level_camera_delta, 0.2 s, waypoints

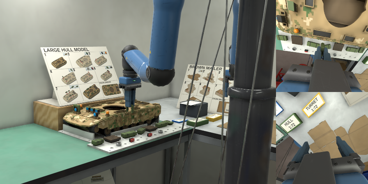R 494 291 1763, 0 100 0, 91 0 41, 94. L -28 310 1533, 1 100 1, 68 -1 74, 11. Base. Camera 444, 0 16 99, 100 -3 0

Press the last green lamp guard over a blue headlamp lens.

R500500500 L449486481499500501489 B500500500
